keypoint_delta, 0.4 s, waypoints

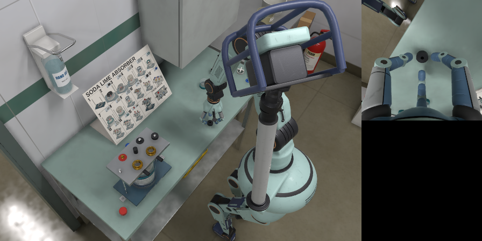R 154 1242 928, 0 100 0, -88 0 48, 45, tips 0 -30 147, 26 15 146, -26 15 146. Base. Camera 1283, 0 80 60, 100 0 0

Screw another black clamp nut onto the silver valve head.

R497524497499499502507500499t500499500i501500500m500500500 B500500500
